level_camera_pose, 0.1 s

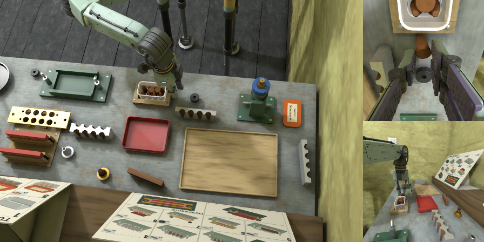R -106 1070 573, 13 99 -2, 15 0 99, 19. Camera 1130, -7 92 40, 100 8 0
R473768393513599498515500599019

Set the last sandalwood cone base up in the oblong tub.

R472767394501600499515500599017
